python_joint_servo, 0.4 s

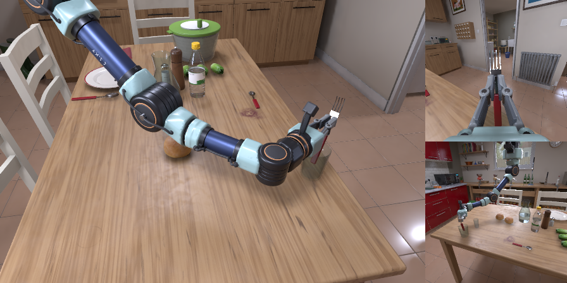R joints 39 40 46 92 -72 85, 626 -228 918, 84 54 1, 54 -84 1, 6. Torso joints 498. Base. Camera 216 -806 1344, 15 78 -60, 98 -18 0
arm.servo_j([0.688, 0.705, 0.796, 1.608, -1.264, 1.488])
arm.gripper.move(0.006)
torso.move(0.498)
base.move(0.000, 0.000, 0.000)

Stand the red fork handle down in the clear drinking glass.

arm.servo_j([0.696, 0.756, 0.583, 1.651, -1.279, 1.321])
arm.gripper.move(0.000)
